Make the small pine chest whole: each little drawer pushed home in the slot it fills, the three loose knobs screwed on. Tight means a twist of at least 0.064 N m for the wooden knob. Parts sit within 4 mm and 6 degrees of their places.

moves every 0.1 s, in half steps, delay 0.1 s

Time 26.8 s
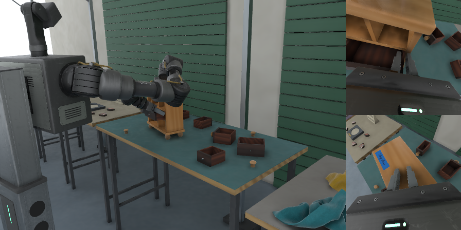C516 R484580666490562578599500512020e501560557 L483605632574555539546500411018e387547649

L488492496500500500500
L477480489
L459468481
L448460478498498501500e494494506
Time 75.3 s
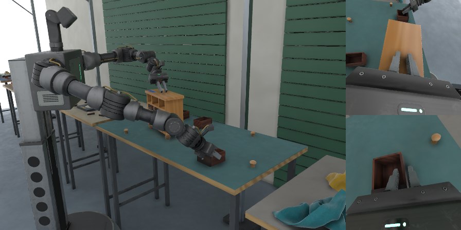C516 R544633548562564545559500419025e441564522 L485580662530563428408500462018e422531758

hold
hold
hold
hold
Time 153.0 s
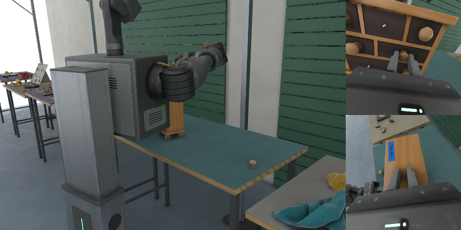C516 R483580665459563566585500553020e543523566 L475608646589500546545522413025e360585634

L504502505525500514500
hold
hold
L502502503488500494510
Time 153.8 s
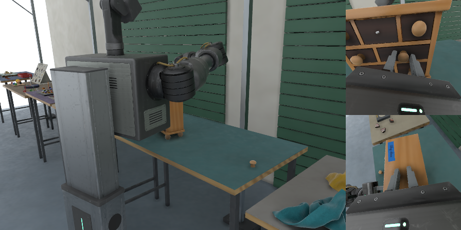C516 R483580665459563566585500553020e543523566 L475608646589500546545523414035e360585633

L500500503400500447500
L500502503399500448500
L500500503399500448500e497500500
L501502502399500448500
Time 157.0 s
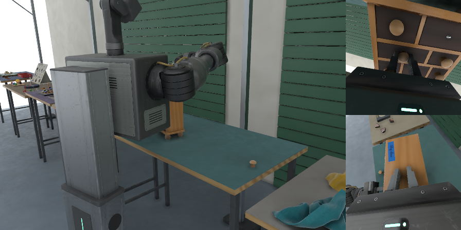C516 R483580665459563566585500553020e543523567 L475608646588500547454485587025e357588630

L504502502597502553500
L504502502598500554500
L504504502598500554500e505494506
L504504502598500554500
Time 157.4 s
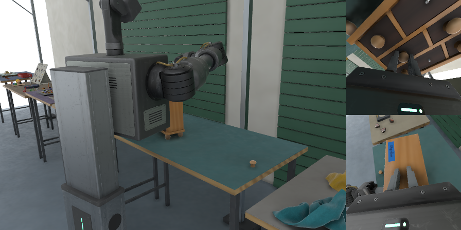C516 R483580665459563566585500553020e543523567 L475608646588499547471420553025e358587631

L504504502598502554500
L504504502599500556500
L504504502598500554500e506494508
L504506502598500554500
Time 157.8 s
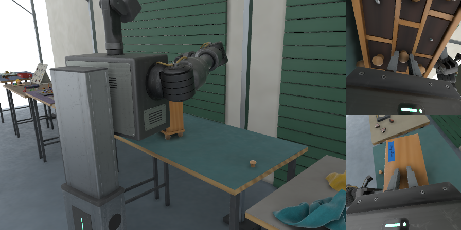C516 R483580665459563566585500553020e543523567 L475608646589499546506401487025e358587631

L502506503598500554500
L504504505598498554500
L504504505598498554500e508494507
L504502505598498554500
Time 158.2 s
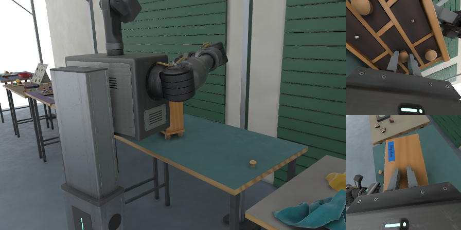C516 R483580665459563566585500553020e543523566 L475608646589499546536440429025e359586632

L504502505600498553500
L504502505600498553500
L504502505592498549500e508498507
L504502505558498531500
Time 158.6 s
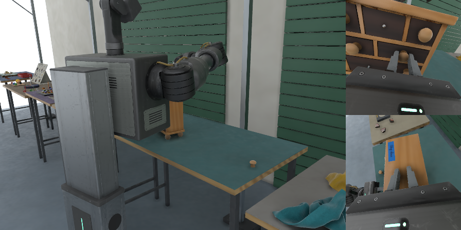C516 R483580665459563566585500553020e543523567 L475608646589500546545514412025e360585633

L504502505524500512500
hold
L504502505500498500500
hold
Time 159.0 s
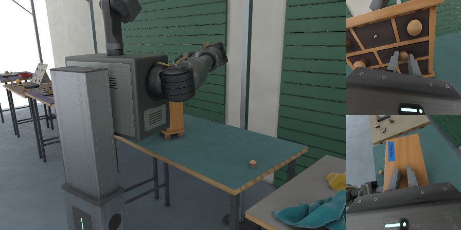C516 R483580665459563566585500553020e543523567 L475608646589500546541543419025e360584634

hold
hold
L504502505488500494510
L504502505475500486500
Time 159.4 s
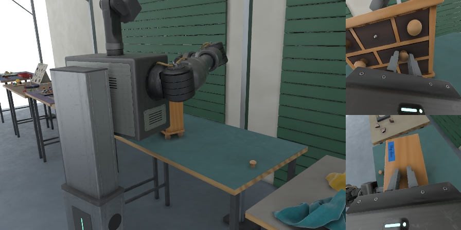C516 R483580665459563566585500553020e543523567 L475608646589500546542542419025e360585634

L504502505444498472500
L501502502418498457500
L500500503403500450500e498502497
L498502501402500449500
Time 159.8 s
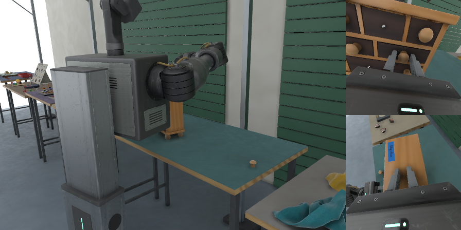C516 R483580665459563566585500553020e543523566 L475608646589500546546495411035e360585633

L500500503402500449500
L501502502402500449500e499502498
L500502503402500449500
L500502503402500449500
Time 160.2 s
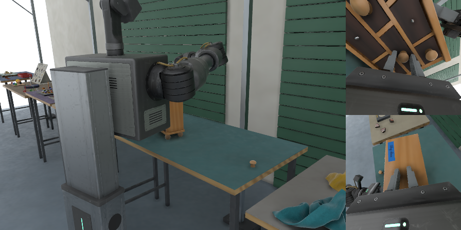C516 R483580665459563566585500553020e543523566 L475608646589500546531426440035e359586633

L501502502402500449500
L501502502400500450500e499500498
L501502502399500448500
L500502503402500449500
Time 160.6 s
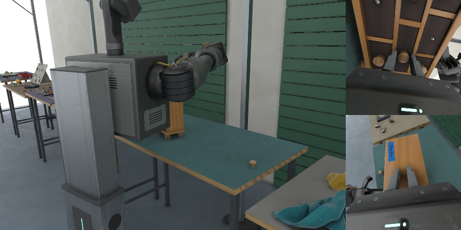C516 R483580665459563566585500553020e543523566 L475608646589500546499400503035e359587632

L500502503400500447500
L500502503399500448500e497500500
L500500503399500448500
L501500502402500449500
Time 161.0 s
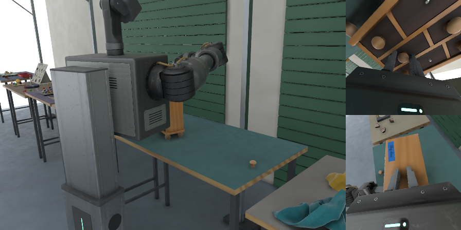C516 R483580665459563566585500553020e543523567 L475608646589500546466432565035e358587631

L501502502402500449500
L501502502402500449500e499500498
L500502503400500447500
L501502502402500449500
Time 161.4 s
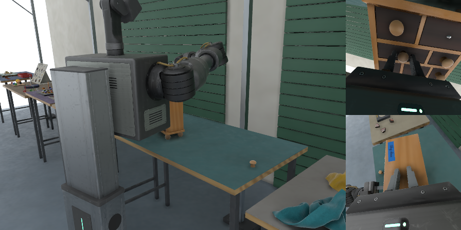C516 R483580665459563566585500553020e543523566 L475608646589500547454503588035e357588630

L501502502402502449500
L501502502402500449500e497500500
L500502503402500449500
L501502502410500453465
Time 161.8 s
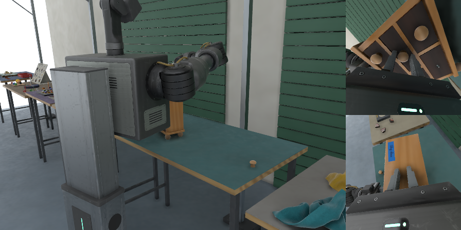C516 R483580665459563566585500553020e543523567 L475608646589500546468572561035e357588629

L500502503450500473500
L501502502500500500500
L501502504548500527500
L501502504580500543500
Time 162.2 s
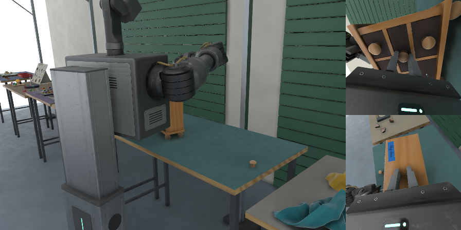C516 R483580665459563566585500553020e543523567 L475608646589500546478588542026e356589629

L501502504596500551500e506494508
L502502503598500551500
L502502503598500551500
L502502503600500553500
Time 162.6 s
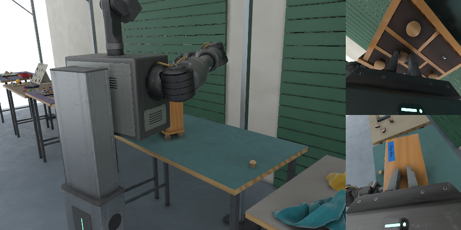C516 R483580665459563566585500553020e543523566 L475608646589500546456533584025e357588630

L502502503597500553500e505494506
L502502503597500553500
L502502503598502551500
L502502503598502551500e503492508
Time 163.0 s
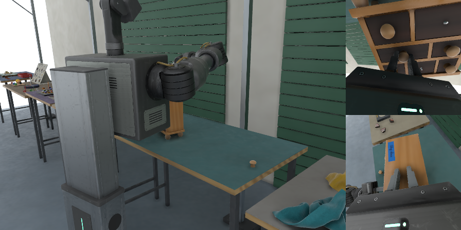C516 R483580665459563566585500553020e543523567 L475608646588500547458457580025e358588630

L502502503597500553500
L504502502598500554500
L504504502598500554500
L504504502598500554500e506494508
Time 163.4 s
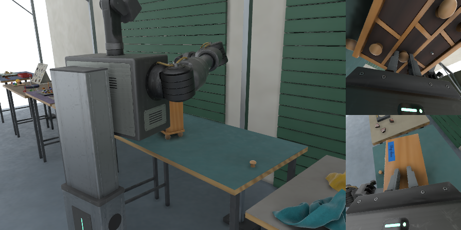C516 R483580665459563566585500553020e543523567 L475608646588500547484406530025e358587631

L504504502598500554500
L505504504597500553500
L504504505598500554500
L504504505598500554500e505492506
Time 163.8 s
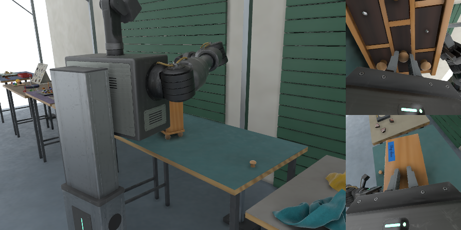C516 R483580665459563566585500553020e543523567 L475608646589499546519409462025e359586632

L504504505598500554500
L504504505598498554500
L504504505597498553500
L504504505597498553500e508496507
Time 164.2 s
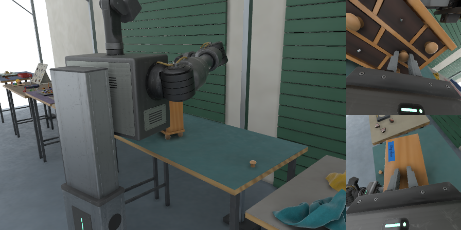C516 R483580665459563566585500553020e543523567 L475608646589500546543466417025e359585633

L504504505598498551500
L504504505594498549500
L504502505562500533500
hold
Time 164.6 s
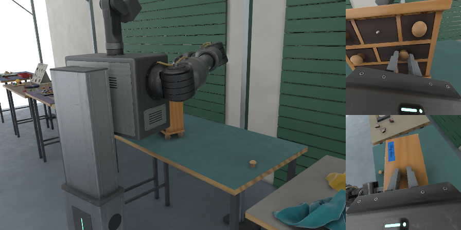C516 R483580665459563566585500553020e543523567 L475608646588500547544536417026e360585633

L502500503508500504500
hold
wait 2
L502502503502500503517
hold
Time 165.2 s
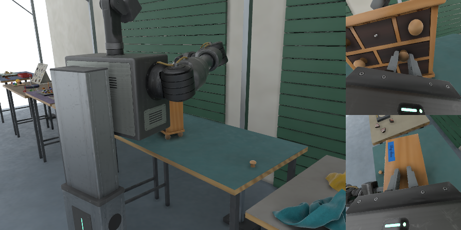C516 R483580665459563566585500553020e543523567 L475608646589500546542541419025e360585633

hold
L502502503503500500500
hold
hold
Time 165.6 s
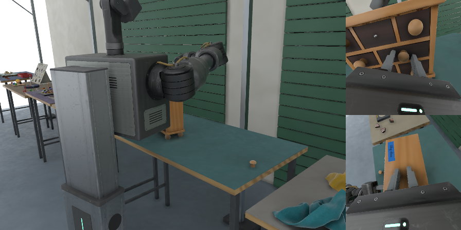C516 R483580665459563566585500553020e543523567 L475608646589500546542542420042e360585634

R500508500 L496500501
R500492500 L489500496
R502472499 L476502488
R503450498497502500500 L463502480
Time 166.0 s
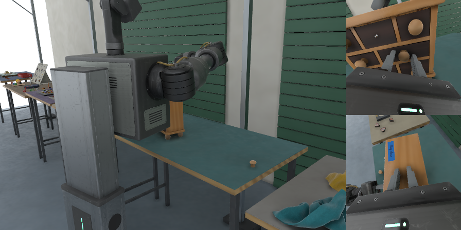C516 R483580665459564565585500553020e543522566 L474608646589500546542542420042e359585633

R514454479491504502500 L459498478
R532474459484508505500 L466498481
R555498436476512505500 L482500489
R579512419470516507500
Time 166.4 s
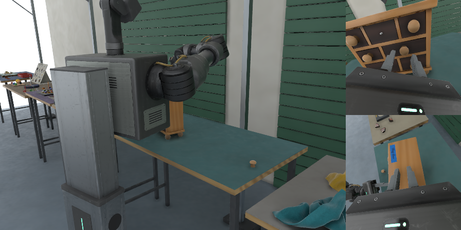C516 R486572661460567562586504551020e545516564 L467608642589500546542542420042e353583631

R590520403469516506500 L502500499
R591524395471512504500
R589526391473510500505e572484433
R585530394477506500500e568488431
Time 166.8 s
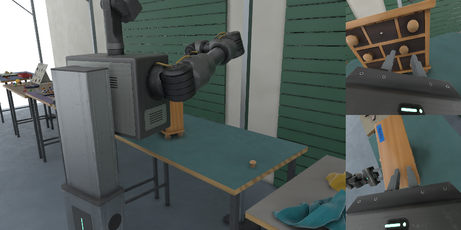C516 R503575643463577552590516539020e560513553 L466608642589500546542542420042e353583630

R584536395480504497510
R585540394482504496500
R584544392485502496504
R581546392486500495500
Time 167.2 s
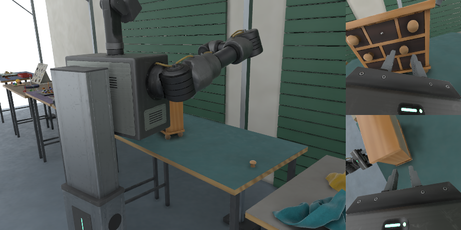C516 R520582622467584542592520533030e573512539 L466608642589500546542542420042e353583630

R580550393486500495505
R577552395488500494500e545510419
R575554396490498493504 Le504498505
R575554397488498491500
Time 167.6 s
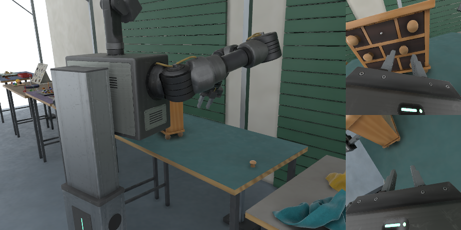C516 R536592600470589535593520530039e585515522 L466608642589500546542542420042e353583630

R577558395487498490503
R574562395487500490500
R572562396487500490500
R572562396486502488500
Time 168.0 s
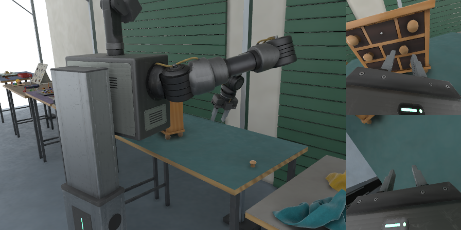C516 R551603579475593528594516530046e591519506 L466608642589500546542542420042e353583631

R572562396484504485500e515518436
R574562395481506484500e509512446
R577558395477510482500
R578554397474514479500
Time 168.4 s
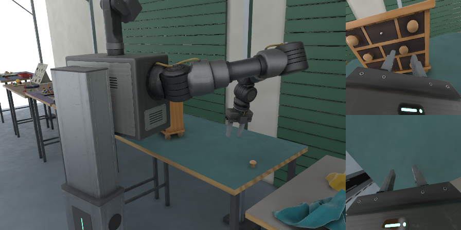C516 R568617555486598517596509525046e595524490 L466608642589500546542542420042e353583631

R569548411476514481500e505530476
R553542430478512484500
R533536460486510491500
R517536482492506493500
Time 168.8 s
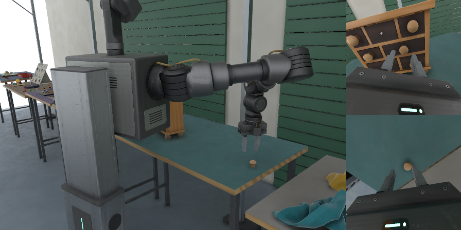C516 R580626540498600503599502517046e596528486 L466608642589500546542542420042e353583631

R504530495
R500516500
hold
hold
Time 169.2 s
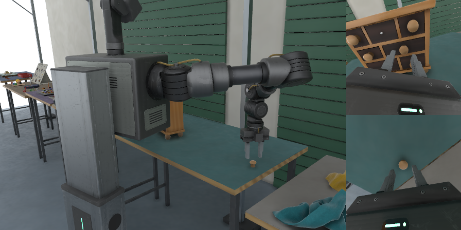C516 R582632538500600500599500514046e596531488 L466608642589500546542542420042e353583631

hold
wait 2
R500498500 L499500498
L498500497
R500498500
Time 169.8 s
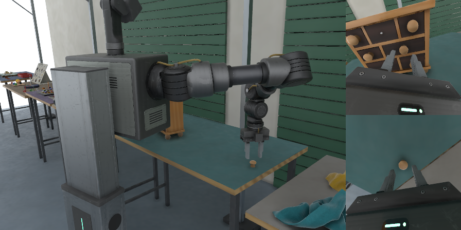C516 R582631538501600500599499514046e596531488 L466608642589500546542542420042e353583631

hold
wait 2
R500510503
R499520506501500502500
R499532506
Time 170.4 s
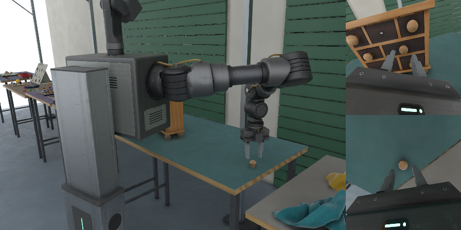C516 R582632538501600500599499514046e596531488 L466608641589500546542542420042e353583631

R500538503
R500536500e501534502
R500526500e502530499
R500514500e500520497
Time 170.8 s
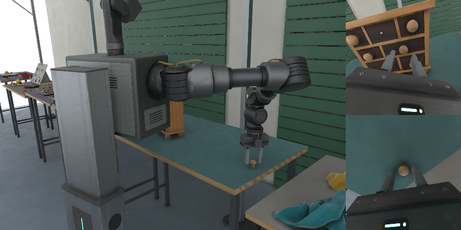C516 R582639539500600500599500514046e596536489 L466608642589500546542542420042e353583631

R500504500
hold
R500498500500500500460
R500500500500500500460
R500500500500500500460
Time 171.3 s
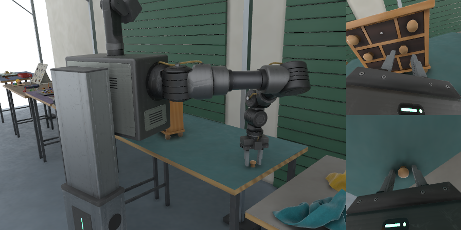C516 R582640539500600500599500514046e596538489 L466608642589500546542542420042e353583631

hold
R500500500500500500469
hold
hold
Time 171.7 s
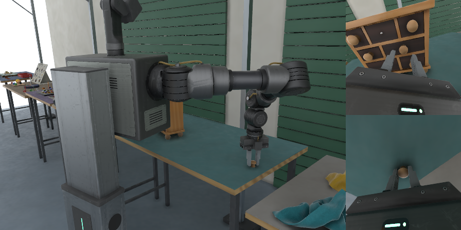C516 R582641539500600500599500514025e596538489 L466608642589500546542542420042e353583631

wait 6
R500484500 L490488507
R500468500 L478474517
R499458498 L455450534
R499462498 L438430547
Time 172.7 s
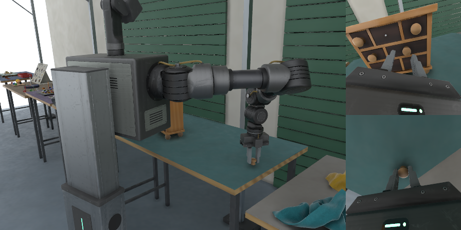C516 R582637539500600500599500514025e596537488 L463605644589500546542542420042e351580631

R500476500 L425416554
R500490500 L422410559
L420408560
R500500500 L422408559
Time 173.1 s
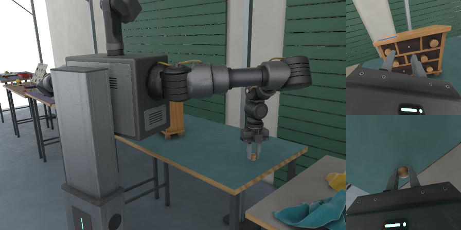C516 R582632539500600500599500514025e596534487 L446586657589500546542542420042e331554627

L420406560
L420408560
L422412559
L430420553
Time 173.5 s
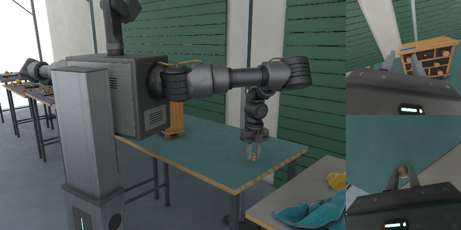C516 R582632539500600500599500514025e596534487 L432569667589500546542542420042e322539618

L447440540
L466460525e485482474
L484482512e492496486
hold
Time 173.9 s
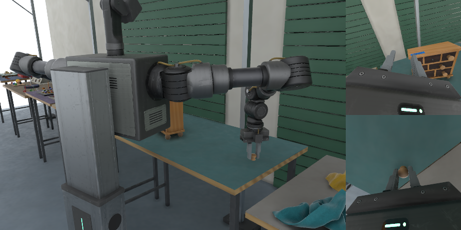C516 R582632539500600500599500514025e596534487 L422558674589500546542542420042e316529609

hold
hold
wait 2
B500500499
B500500494
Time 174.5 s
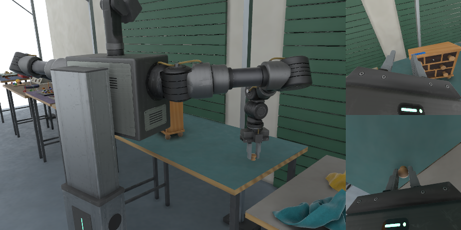C516 R582632539500600500599500514025e596534487 L422558674589500546542542420042e316529608

B500500486
B500500478
L504498499 B500500472
B500500465
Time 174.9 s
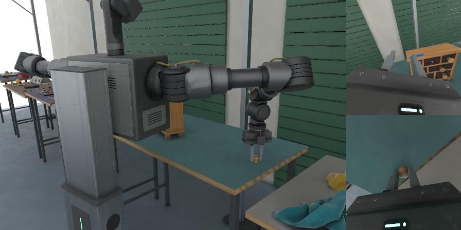C516 R583632530500600500600500508025e595534478 L432558675591500541537542417042e322529615

R500500497 B500500458
B500500453
B500500447
R501500499 L501500499 B500500442
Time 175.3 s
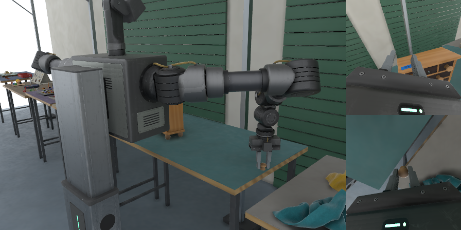C516 R585632512500600500600500496025e591534462 L452558675596500530527542413042e334530627

B500500436
R500500497 L503500500 B500500431
B500500429
B500500425
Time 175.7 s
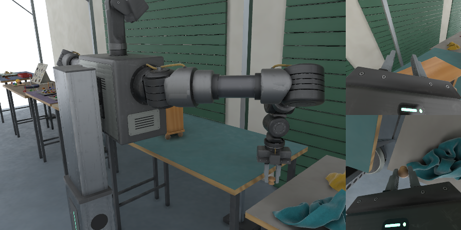C516 R583632483500600500597500476025e579534433 L486558669599500510509542410042e358530645

B500500421
B500500419
B500500419
B500500417
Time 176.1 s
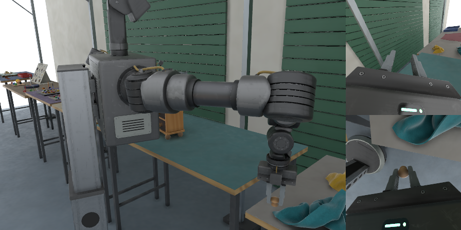C516 R573632449500600500589500454025e558534402 L523558653599500486487542410042e393530660

B500500416
B500500418
B500500417
B500500419
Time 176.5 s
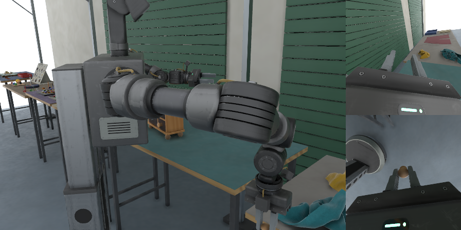C516 R554632417500600500574500433025e528534376 L557558627592500462465542416042e433530666

B500500420
B500500425
B500500428
B500500430
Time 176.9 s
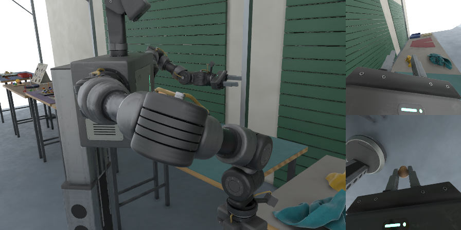C516 R530633393500600500556500417025e494534358 L582558596581500441446542427042e471530663

R500500500 B500500435
B500500440
B500500446
L499500503 B500500451
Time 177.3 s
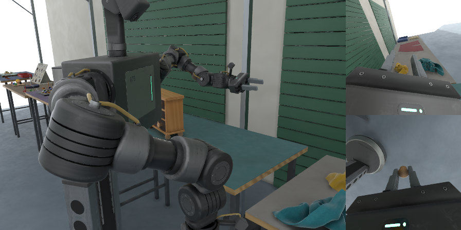C516 R506633377500600500539500408025e463534350 L596558567568500427433542439042e501530654

R501498502 B500500458
B500500464
B500500471
L499500503 B500500478
